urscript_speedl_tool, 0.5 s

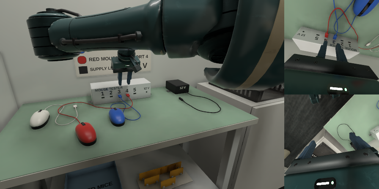R 375 -35 562, 0 100 0, -98 0 17, 110. L -82 209 704, -14 90 40, -94 1 -35, 28. Base. Camera 327, 0 36 93, 100 0 0

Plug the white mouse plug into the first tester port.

speedl(in_tool([0.000, 0.000, 0.000, 0.00, 0.00, 0.00]), a=5) # right
rq_move(0) # right
speedl(in_tool([-0.011, 0.223, 0.002, -0.04, 0.01, -0.07]), a=5) # left
rq_move(175) # left
set_base([0.000, 0.000, 0.000])
